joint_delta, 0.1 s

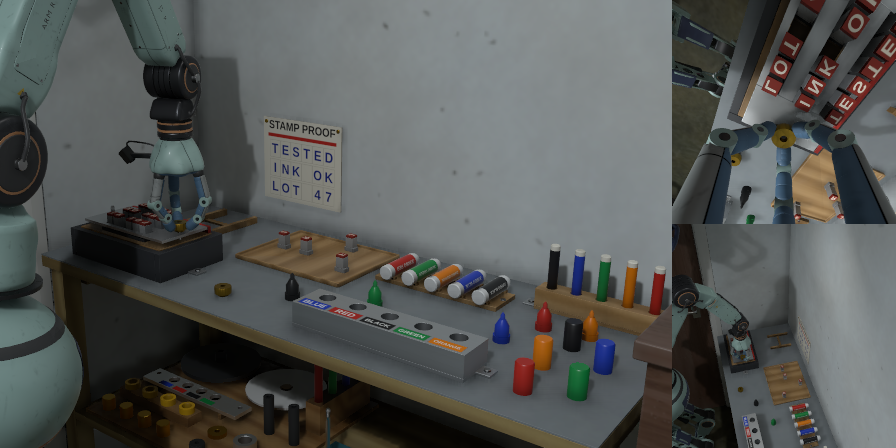R joints -22 14 125 -7 32 20, 339 142 87, 0 0 -100, 99 12 0, 21, tips 0 -19 146, 15 10 146, -17 9 146. Torso joints 239. Base. Camera -409 -1071 517, 65 70 -29, 74 -68 1

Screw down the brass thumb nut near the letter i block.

R500500500501500793485t500509496i487492493m512492494 B500500500
